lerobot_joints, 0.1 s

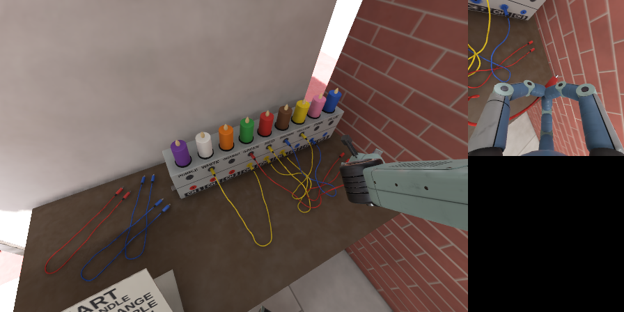R joints -21 10 127 67 -33 17, 529 78 252, 78 -21 -59, 7 -91 41, 1, tips 0 -9 133, 4 3 130, -8 6 134. Torso joints 270. Base. Head 30 51. Camera 38 248 714, 54 32 -78, 51 -86 0
{"j1.pos": -20.6, "j2.pos": 10.4, "j3.pos": 126.7, "j4.pos": 66.6, "j5.pos": -32.6, "j6.pos": 17.0, "grip.pos": 0, "thumb_x.pos": 0.0, "thumb_y.pos": -9.0, "thumb_z.pos": 133.2, "index_x.pos": 4.4, "index_y.pos": 3.1, "index_z.pos": 130.2, "middle_x.pos": -8.2, "middle_y.pos": 6.4, "middle_z.pos": 133.6, "t1.pos": 270.4, "forward.pos": 0.0, "left.pos": 0.0, "turn_left.pos": 0.0, "pan.pos": 30.4, "tilt.pos": 51.0}

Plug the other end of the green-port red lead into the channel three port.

{"j1.pos": -25.1, "j2.pos": 9.0, "j3.pos": 131.5, "j4.pos": 53.0, "j5.pos": -31.4, "j6.pos": 24.0, "grip.pos": 7, "thumb_x.pos": 0.0, "thumb_y.pos": 7.9, "thumb_z.pos": 119.0, "index_x.pos": -13.5, "index_y.pos": -7.9, "index_z.pos": 113.0, "middle_x.pos": 13.8, "middle_y.pos": -7.6, "middle_z.pos": 111.3, "t1.pos": 270.4, "forward.pos": 0.0, "left.pos": 0.0, "turn_left.pos": 0.0, "pan.pos": 30.4, "tilt.pos": 51.0}
